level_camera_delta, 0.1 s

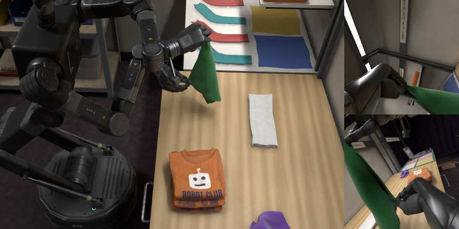R 58 1040 1129, 92 37 -9, -3 -14 -99, 0, tips 16 39 124, 22 51 126, 3 46 123, -13 47 122, -28 49 110. L 116 827 1118, 49 43 76, -75 66 11, 0, tips 12 -40 125, 21 -52 126, 2 -53 127, -13 -47 122, -28 -49 109. Base. Camera 2009, 0 74 68, 100 0 0

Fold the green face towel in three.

R496499494496495503500t506543473i495472485m502492495l501500500 L497498507497501501500t510454471i497528485m503516491r500500500l500500500 B500500500
